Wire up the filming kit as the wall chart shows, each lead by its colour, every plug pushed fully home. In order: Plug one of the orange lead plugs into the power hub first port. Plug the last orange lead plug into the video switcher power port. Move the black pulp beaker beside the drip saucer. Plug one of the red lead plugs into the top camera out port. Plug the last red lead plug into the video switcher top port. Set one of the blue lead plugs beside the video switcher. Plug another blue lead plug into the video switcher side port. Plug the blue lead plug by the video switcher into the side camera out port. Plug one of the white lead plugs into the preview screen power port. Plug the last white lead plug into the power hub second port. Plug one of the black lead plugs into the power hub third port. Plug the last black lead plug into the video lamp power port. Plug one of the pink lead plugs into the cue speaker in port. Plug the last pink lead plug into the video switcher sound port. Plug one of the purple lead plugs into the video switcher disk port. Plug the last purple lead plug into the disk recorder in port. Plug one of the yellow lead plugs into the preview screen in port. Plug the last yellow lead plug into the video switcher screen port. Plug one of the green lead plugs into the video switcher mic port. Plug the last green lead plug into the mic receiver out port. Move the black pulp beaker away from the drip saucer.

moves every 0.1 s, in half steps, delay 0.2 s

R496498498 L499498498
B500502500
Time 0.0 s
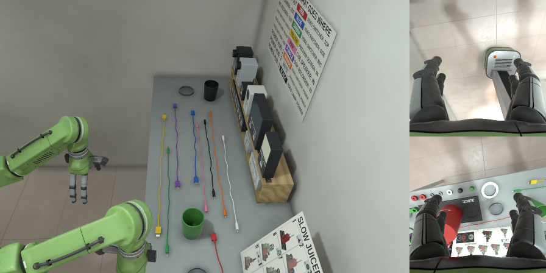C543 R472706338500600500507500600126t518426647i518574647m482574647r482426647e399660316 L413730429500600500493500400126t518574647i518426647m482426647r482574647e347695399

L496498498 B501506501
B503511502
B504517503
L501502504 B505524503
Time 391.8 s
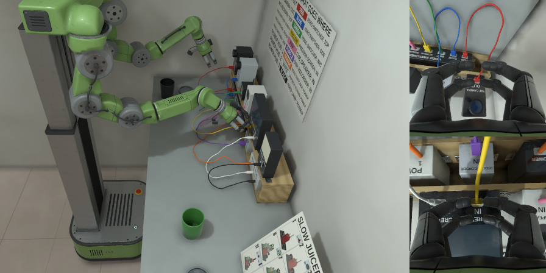C543 R566727522583556506493500600017t519483631i518517631m482517631r482483631e442697489 L527721638545588513471500596010t518513630i518487630m482487631r482513631e436692593

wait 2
R498498497499498498500
hold
R496498498500500500500
hold
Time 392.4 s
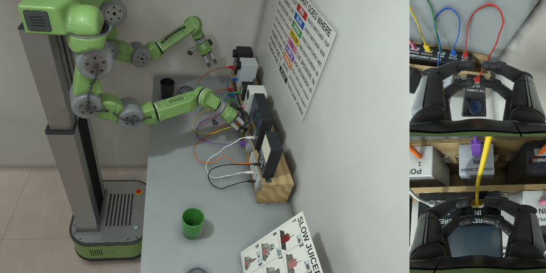C543 R566728522583556506492500600017t519483631i518517631m482517631r482483631e442697489 L527721638545588513471500596010t518513630i518487630m482487631r482513631e436692593

Rt500506500i500495500m500495500r500505500
hold
Rt500505500i500495500m500495500r500505500
Rt500500499i500500499m500495500r500505500
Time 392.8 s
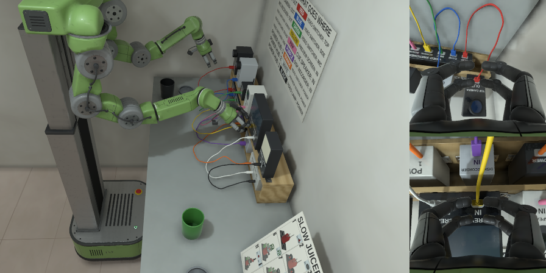C543 R565728522583556506492500600015t519484631i518516631m482516631r482484631e442697489 L527721638545588513471500596010t518513630i518487630m482487631r482513631e436692593

Rm500495500r500505500
Rm500495500r500505500
Rm500495500r500505500
Rt500504498i500494497m500495497r500505497
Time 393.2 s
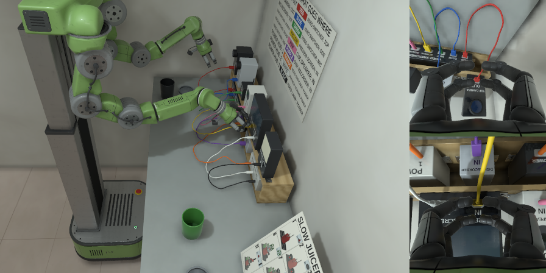C543 R565728521583556506492500600014t519486631i518516631m482509631r482490631e442697489 L527721638545588513471500596010t518513630i518487630m482487631r482513631e436692593

Rt500511493i500483490m500486489r500514489
Rt500518488i500475482m500478481r500522481
Rt500519487i500473481m500477481r500523481
Rt499520486i500472480r500523482
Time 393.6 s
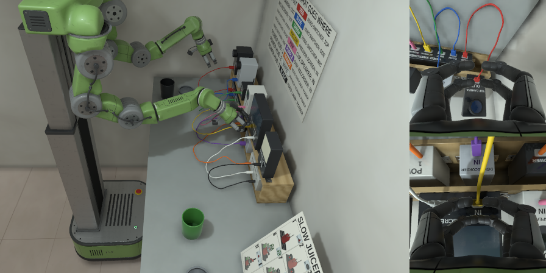C543 R566728522583556506492500600014t519486631i518515631m482506630r482494630e442697489 L527721638545588513471500596010t518513630i518487630m482487631r482513631e436692593

hold
hold
hold
hold
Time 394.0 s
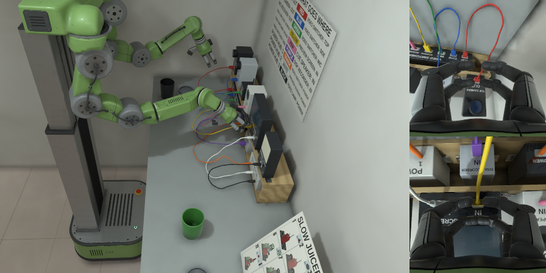C543 R565728521583556506492500600013t518486631i518516631m482505628r482495629e442697489 L527721638545588513471500596010t518513630i518487630m482487631r482513631e436692593

hold
R503496501
R507496500
hold
hold
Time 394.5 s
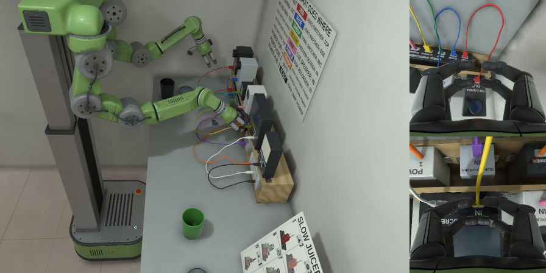C543 R565728521583556506492500600014t518486631i518516631m482505628r482495629e442697489 L527721638545588513471500596010t518513630i518487630m482487631r482513631e436692593

hold
R510496500
hold
R513496501
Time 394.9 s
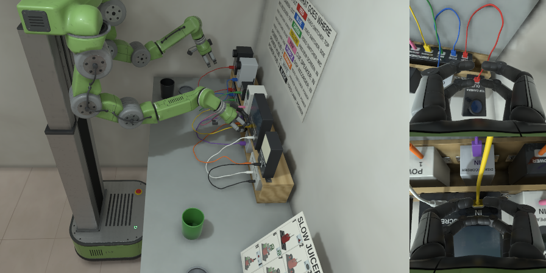C543 R565728521582556506492500600014t518486631i518516631m482505628r482495629e442697489 L527721638545588513471500596010t518513630i518487630m482487631r482513631e436691593

R514496500
R514496500
R516496501
R517494500
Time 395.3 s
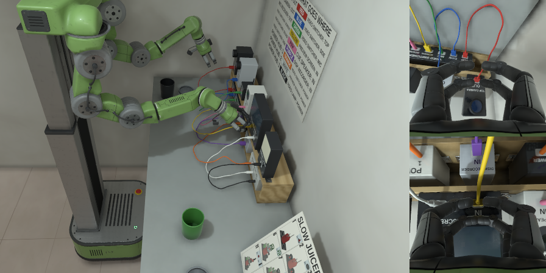C543 R566728521582556506492500600014t518486631i518516631m482505628r482495629e443697489 L527721638545588514471500596010t518513630i518487630m482487631r482513631e436691593

R520494501
hold
hold
hold
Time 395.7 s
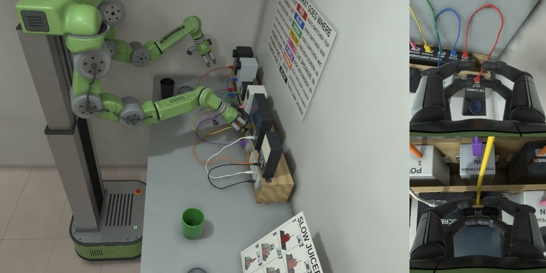C543 R566728521582557506492500600014t518486630i518516631m482505628r482495629e444697490 L526721637545588514471500596010t518513630i518487630m482487631r482513631e436692593

R510494500t501511494i500483492m500487492r500513492
R500494500t500499500i500499500m500499500r500501500
R499496498i500501500m500501500r500499500
Rt500499500
Rt500499500
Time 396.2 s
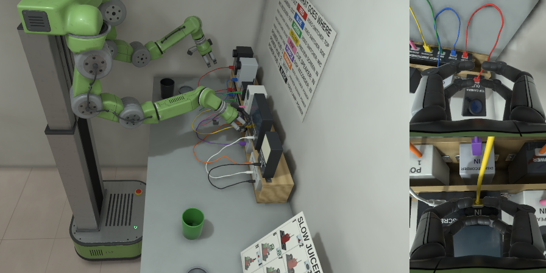C543 R566728522582556507492500600014t518485631i518515631m482506629r482494630e443697489 L527721638545588513471500596010t518513630i518487630m482487631r482513631e436691593

L494496499500500500500
hold
hold
hold
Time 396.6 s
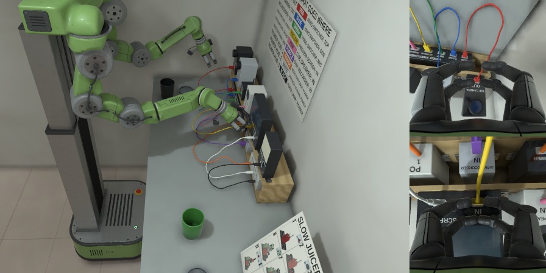C543 R566727522583556507492500600016t518484631i518517631m482507629r482493629e443697489 L527721638545588513471500596010t518513630i518487630m482487631r482513631e436691593

hold
R489492498 L493494497500504500500t500503501i500497500m500497500r500503500
R476482497 L488490496500510500500t500509501i500492500m500491500r500509500
R456466496501502502500t500501500i500499500m500503500r500497500 L478482493500518500500t500514502i500487500m500486500r500514500
R441450495499506503500t500502500i500498500m500505501r500495501 L470474491500526500500t500516501i500483501m500483501r500517501
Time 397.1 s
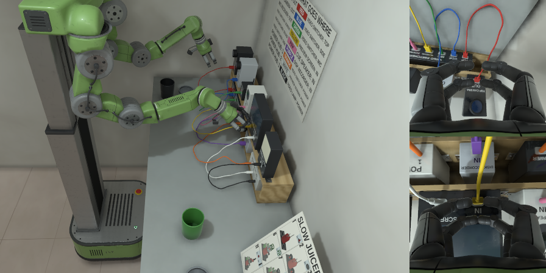C543 R564726521583556506492500600016t518484630i518517631m482507629r482493629e441697489 L526720637545588512475500597017t518517631i518484631m482484631r482516631e435691593

R433440497500514507500t500502500i500496500m500505501r500495501 L466468492500532500500t500514506i500482509m500482509r500518509
R437438497500522510500 L466468492500532500500t500515512i500485514m500485514r500515514
R454448500501522512500m500502501 L470472491500528500500t500515513i500485512m500485512r500515512
R471464500500520510500t501501500 L477478494500524500500t500516508i500482507m500482507r500518507
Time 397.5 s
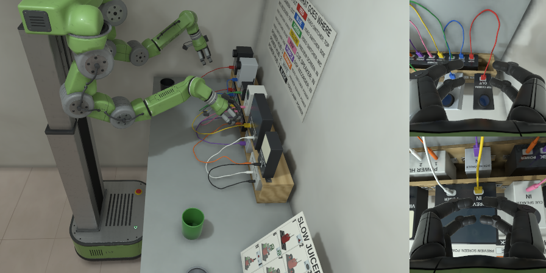C543 R553716521581558501499500600012t518486630i518514631m482511630r482489630e435695487 L521715636547588504493500600052t518534636i518465636m482465637r482535636e433690593

R486478500500514507500r500499500 L485484496498516501500t500516503i500481503m500481503r500519503
R493486500499510506500 L488492496498510501500t500516501i500483501m500483501r500517501
Lt500512500
R496496498501502502500
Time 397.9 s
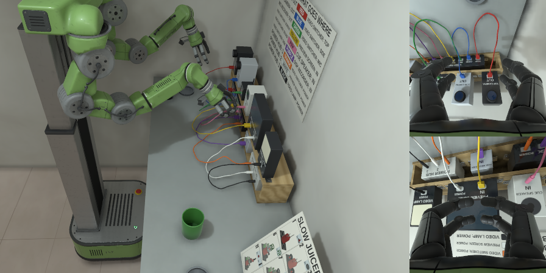C543 R548710521577563491511500599010t519487630i518513631m482513631r482487630e435692489 L516711635547588496508500600095t518555647i518443647m482443647r482557647e431688594

hold
R498498497
B499500500
L499498498 B492496500
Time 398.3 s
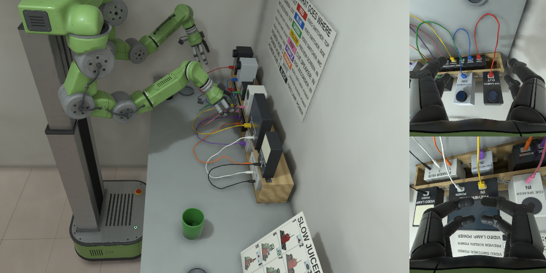C543 R547709521576564490513500599010t519487630i518513631m482513631r482487630e436691489 L516711635547588496509500600111t518564647i518436647m482436647r482563647e431688594

B480489500
B466482500
B456477499
B451475499
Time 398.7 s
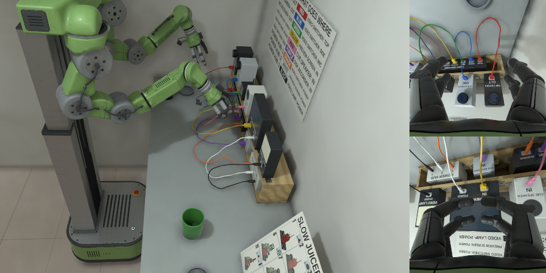C543 R542710517576565490513500599010t519487630i518513631m482513631r482487630e428691485 L510713631546589495509501600112t518564647i518436647m482436647r482564647e423688589

B452476499
B459479499
B472485499
B487493500
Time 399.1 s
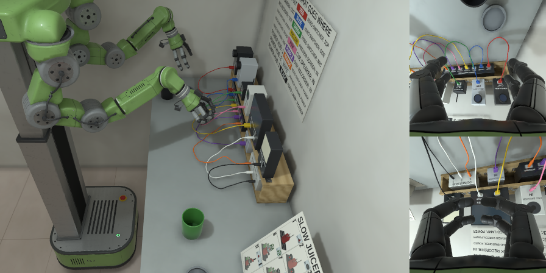C543 R519708503576564490513499599010t519487630i518513631m482513631r482487630e409691473 L488710617547588496509500600112t518564647i518436647m482436647r482564647e405688578

hold
hold
hold
hold
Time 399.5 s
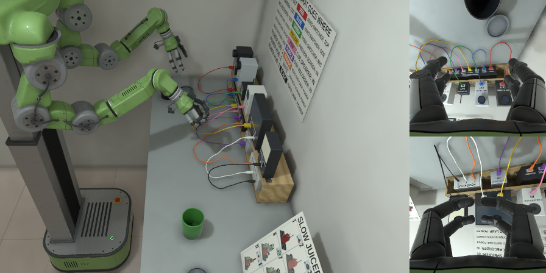C543 R518709502576564490513500599010t519487630i518513631m482513631r482487630e406691471 L487711616547588496509500600112t518564647i518436647m482436647r482564647e402688576

hold
hold
hold
hold
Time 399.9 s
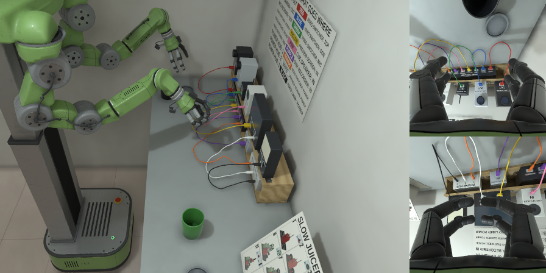C543 R518709502576564490513500599010t519487630i518513631m482513631r482487630e406691471 L487711616547588496509500600112t518564647i518436647m482436647r482564647e402688576

hold
hold
L488504501501504502500
L474510501501510504500
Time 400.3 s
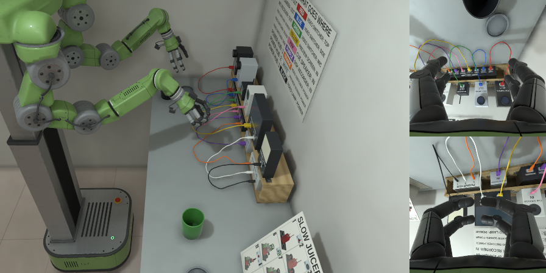C543 R519710502576564490513500599010t519487630i518513631m482513631r482487630e406691471 L487712616547588495509500600112t518564647i518436647m482436647r482564647e402688576

L456522503500516507500
L442534508502524511500
L433542512505530514500
L431544513504530517500
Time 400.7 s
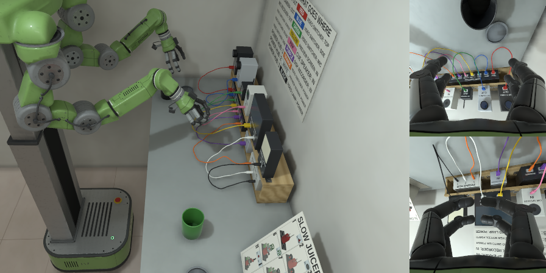C543 R518709502576564490513500599010t519487630i518513631m482513631r482487630e406691471 L479716617541591491521500598112t518564647i518436647m482436647r482564647e400689576

L439538510505526514500
L448532506504522509500
L463520503503516508500
L477510501502508506500
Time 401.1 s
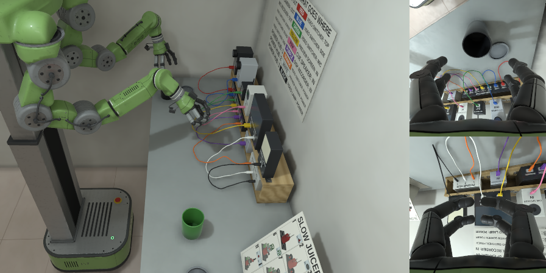C543 R518709502576564490513500599010t519487630i518513631m482513631r482487630e406691471 L467724620532594487538500593112t518564647i518436647m482436647r482564647e397690575

L488504501502504503500
hold
hold
hold
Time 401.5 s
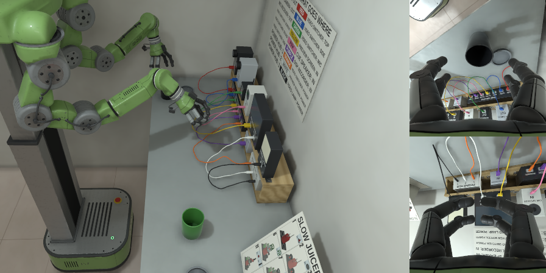C543 R518709502576564490513500599010t519487630i518513631m482513631r482487630e406691471 L463727620528595487544500590112t518564647i518436647m482436647r482564647e396691575

hold
L501504497499500498500t500499500i500501500m500501500r500499500
L502512496
L507524495499500496500
L511538495498500494500
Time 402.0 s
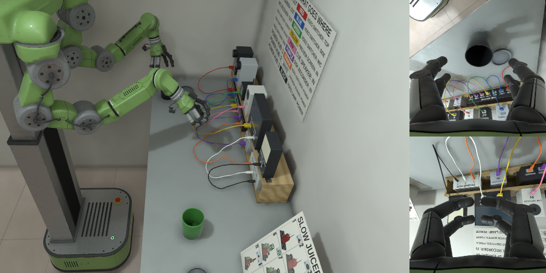C543 R518709502576564490513500599010t519487630i518513631m482513631r482487630e406691471 L464728620528595486543500590111t518564647i518437647m482437647r482563647e396691575

L514550495497498492500
L514556495
L509556496499500496500
L505552497499500496500
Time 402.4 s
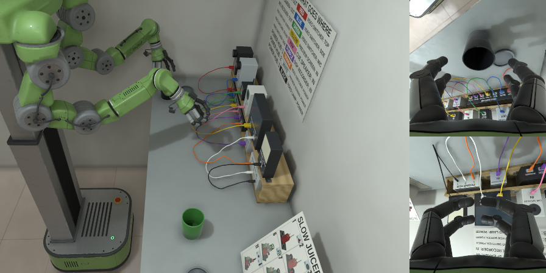C543 R518709502576564490513500599010t519487630i518513631m482513631r482487630e406691471 L466737619532594485543500590110t518563647i518437647m482437647r482563647e395696574

L502542496
L499532496
L498522497
L499512498
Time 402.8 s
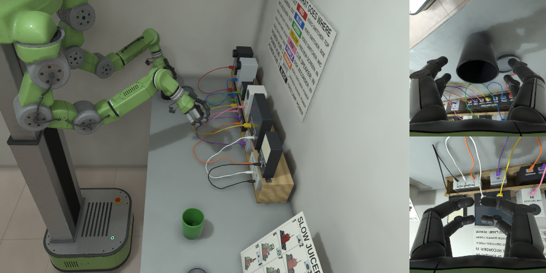C543 R518709502576564490513500599010t519487630i518513631m482513631r482487630e406691471 L468746619533593484543500590110t518563647i518437647m482437647r482563647e395699573

L499504498499500498500
hold
hold
hold
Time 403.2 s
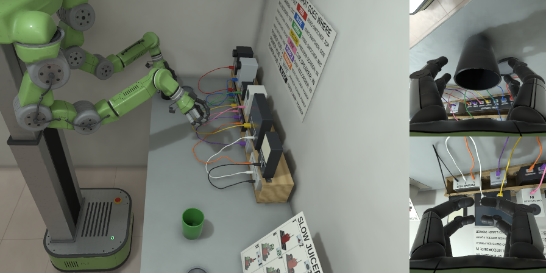C543 R518709502576564490513500599010t519487630i518513631m482513631r482487630e406691471 L468750619534593484543500590110t518563647i518437647m482437647r482563647e395700573

Lt500495500i500506500m500505500r500494500
Lt500489500i500511500m500511500r500489500
Lt500489500i500512500m500512500r500488500
Lt500492500i500512500m500512500r500488500
Lt500495500i500512496m500512497r500488496
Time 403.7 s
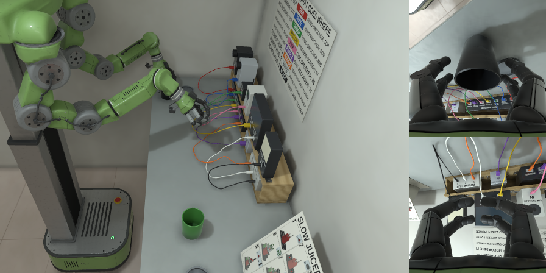C543 R518709502576564490513500599010t519487630i518513631m482513631r482487630e406691471 L468750619534593483543500590094t518556647i518445647m482444647r482555647e394701573

Lt500496500i500512492m500512493r500488492
Lt500494500m500511489
Lt500492496i500500501m500500501r500500501
Lt500491492
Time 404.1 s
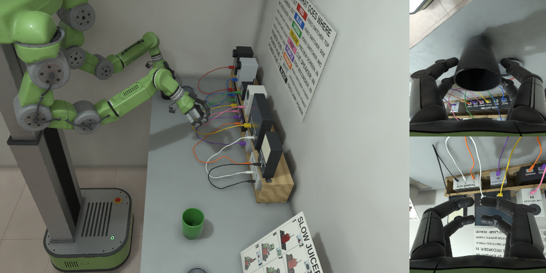C543 R518709502576564490513500599010t519487630i518513631m482513631r482487630e406691471 L468750619534593483543500590073t518548647i518459641m482459642r482542641e394701573

Lt500492492i500501501m500500503r500496501
Lt500495502i500513496m500515494r500487497
Lt500493506i500522493m500525490r500480494
Lt500487504i500526492m500528489r500475493
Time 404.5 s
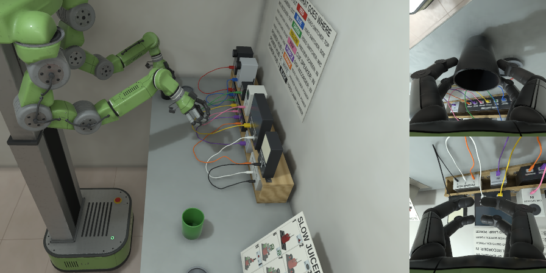C543 R518709502576564490513500599010t519487630i518513631m482513631r482487630e406691471 L468750619534593483543500590066t518540639i518458642m482457643r482542643e394701573

Lt500484500i500522494m500523493r500473493
Lt500483498i500520495m500520494r500473493
Lm500520495
L499500498500500500500
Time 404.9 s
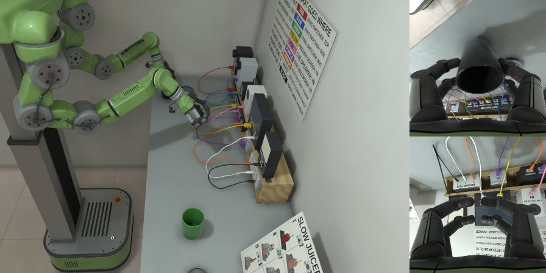C543 R518709502576564490513500599010t519487630i518513631m482513631r482487630e406691471 L468750619534593484543500590063t519542646i518463640m482462638r482543642e394700573

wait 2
L501494497
L508484497
L522470497
L538460496
L553464496
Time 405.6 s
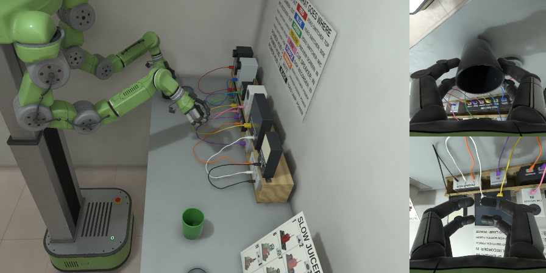C543 R518709502576564490513500599010t519487630i518513631m482513631r482487630e406691471 L469749619534593484543500590063t519542646i518463640m482462638r482543642e395700573

L561474497
L567486498
L568492497
L568498497
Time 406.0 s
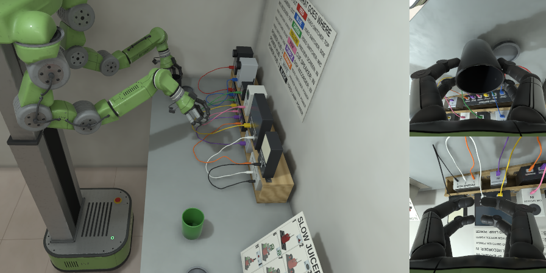C543 R518709502576564490513500599010t519487630i518513631m482513631r482487630e406691471 L479742618534593484543500590063t519542646i518463640m482462638r482543642e402697578

L568502500
L567508503
L564514505
L556524508
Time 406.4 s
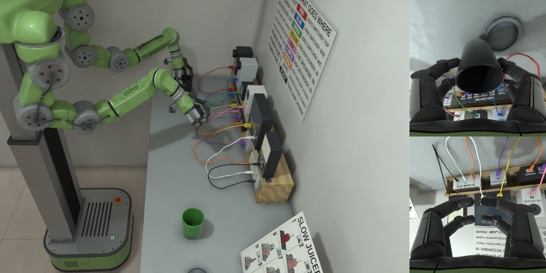C543 R518709502576564490513500599010t519487630i518513631m482513631r482487630e406691471 L496742618533593483543501590063t519542646i518463640m482462638r482543642e415693584

L549528508
L532524505
L518516502
L512508499
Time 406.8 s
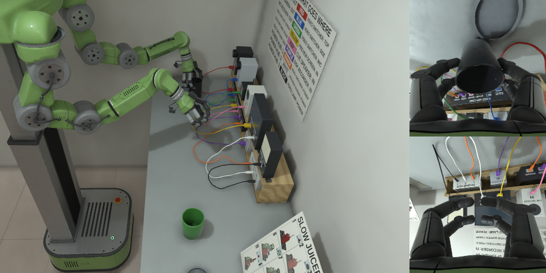C543 R518709502576564490513500599010t519487630i518513631m482513631r482487630e406691471 L507747620533593483543501590063t519542646i518463640m482462638r482543642e422691587

L512500499
L513500498
L517500500
L518500502
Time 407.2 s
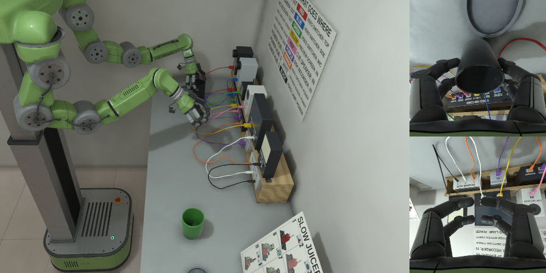C543 R518709502576564490513500599010t519487630i518513631m482513631r482487630e406691471 L511750620534593484543500590063t519542646i518463640m482462638r482543642e425690588

L517498500
L519498499
L519500499
L519498499
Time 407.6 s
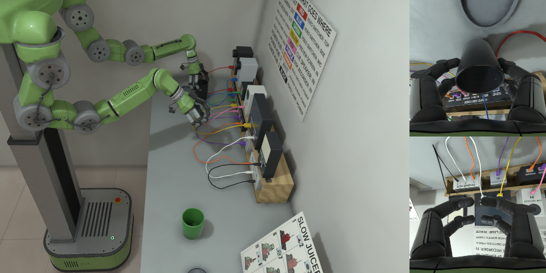C543 R518709502576564490513500599010t519487630i518513631m482513631r482487630e406691471 L516750621534593484543500590063t519541646i518463640m482462638r482543642e430688590

L516498499i501521494m501521495r501474494
L513498498
L509500499
hold
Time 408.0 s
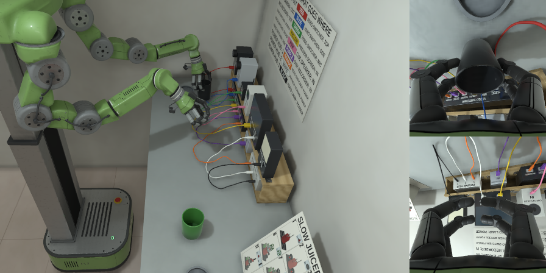C543 R518709502576564490513500599010t519487630i518513631m482513631r482487630e406691471 L519750621533593484543500590063t519542646i518463640m482462638r482543642e433686591

L499502498
hold
hold
hold
